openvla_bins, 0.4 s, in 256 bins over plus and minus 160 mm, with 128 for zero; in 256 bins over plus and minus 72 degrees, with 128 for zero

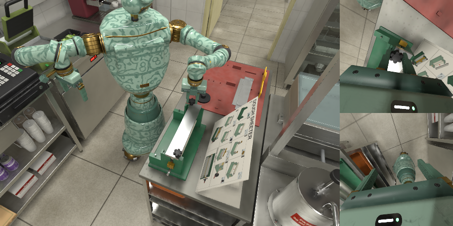R -424 -88 921, -2 66 75, -86 -39 33, 110. L 109 -61 1010, -1 65 76, 99 12 -8, 32. Base. Camera 1780, 1 -66 -75

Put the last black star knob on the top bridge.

128 128 128 128 128 128 255 128 128 128 127 181 189 2 128 128 128
